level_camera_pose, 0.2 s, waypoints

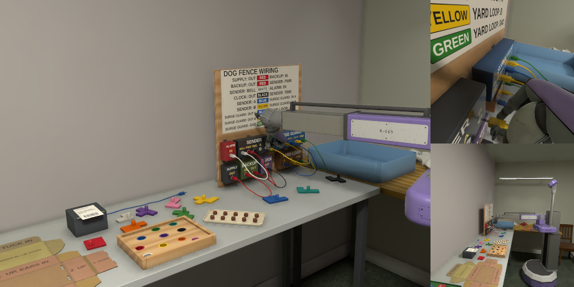R 255 456 1854, -29 87 40, 84 3 55, 0, tips 16 37 122, 16 61 122, 7 32 72, -8 29 65, -17 31 58. Base. Camera 626, -1 22 97, 100 3 0
R564614713471587540584503555000t500500500i500500500m500500500r500500500l500500500 B500500500

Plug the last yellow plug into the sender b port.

R563614715471587540584503554000t500507497i501495499r499500499l501500500
